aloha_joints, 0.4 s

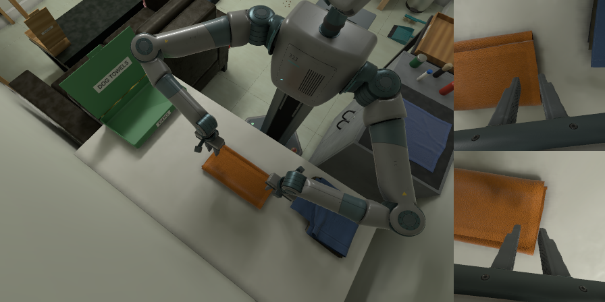R joints 89 42 -113 123 -103 65 -97, 479 -171 96, 0 10 -99, 0 -99 -10, 32. L joints 74 44 -94 123 -107 78 80, 478 163 97, 0 -11 -99, 0 99 -11, 32. Torso joints 776. Base. Camera 754 69 1112, -29 -17 -94, -58 81 3
[1.295, 0.771, -1.632, 2.154, -1.863, 1.365, 1.404, 0.25, 1.559, 0.741, -1.977, 2.152, -1.804, 1.133, -1.690, 0.25, 0.776, 0.000, 0.000, 0.000]

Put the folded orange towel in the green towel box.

[1.273, 0.761, -1.640, 2.137, -1.887, 1.352, 1.405, 0.39, 1.536, 0.732, -1.983, 2.134, -1.827, 1.121, -1.692, 0.39, 0.776, 0.000, 0.000, 0.000]
